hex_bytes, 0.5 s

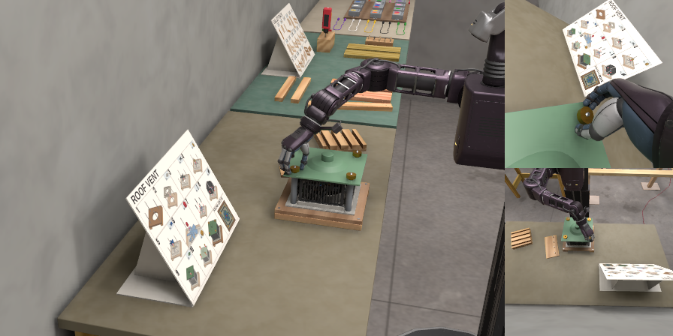R 136 802 1704, 0 100 0, -88 0 -48, 33, tips 12 16 104, 20 62 106, 5 62 105, -8 34 55, -18 33 50. Base. Camera 951, 1 43 90, 100 -2 0

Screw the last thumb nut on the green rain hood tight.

7F38007EF7F9810808B658128377F98007B48008027BA800800800800800800800800800800
